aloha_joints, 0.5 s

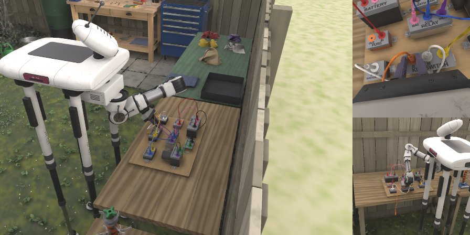R joints -37 107 -119 138 75 -102 -7, 360 307 878, 69 1 -72, 1 -100 0, 24. Torso joints 663. Base. Camera 868 -1113 1984, -21 79 -57, 96 29 4
[-0.641, 1.875, -2.075, 2.409, 1.304, -1.773, -0.114, 0.22, 0.663, 0.000, 0.000, 0.000]

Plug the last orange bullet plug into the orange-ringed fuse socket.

[-0.665, 1.880, -2.035, 2.416, 1.354, -1.802, -0.095, 0.22, 0.662, 0.000, 0.000, 0.000]
